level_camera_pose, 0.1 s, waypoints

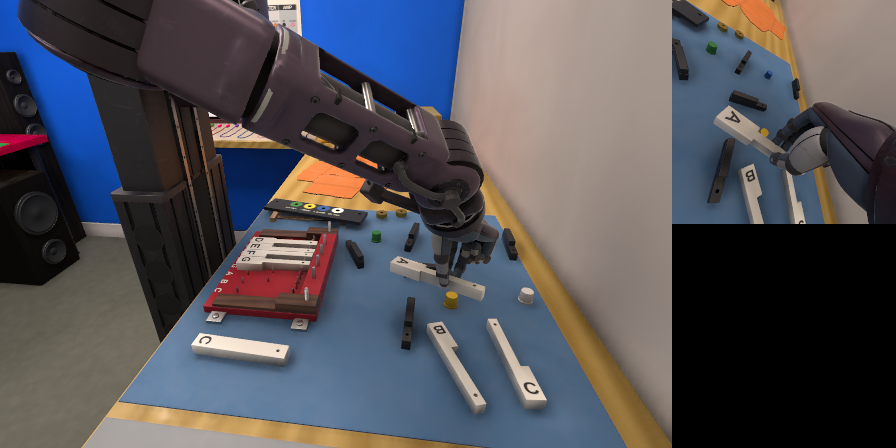R 144 280 393, -1 100 -1, 65 1 76, 7, tips 13 28 104, 20 47 106, 6 48 105, -8 34 49, -18 34 44. Base. Camera 374, -1 46 89, 100 2 0
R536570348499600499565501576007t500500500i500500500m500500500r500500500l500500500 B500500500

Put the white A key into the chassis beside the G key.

R522570364499600500533500595000t502515495i498492497m499493497r500501499l500501499 B500499500
